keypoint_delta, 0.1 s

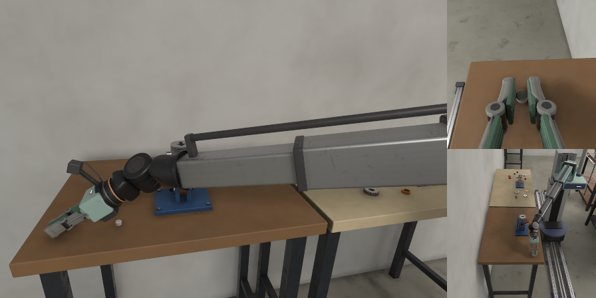R -361 375 492, -84 50 -20, -23 0 97, 13. Camera 399, 1 35 94, 100 -3 0

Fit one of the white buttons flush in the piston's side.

R501488501500502506502502497
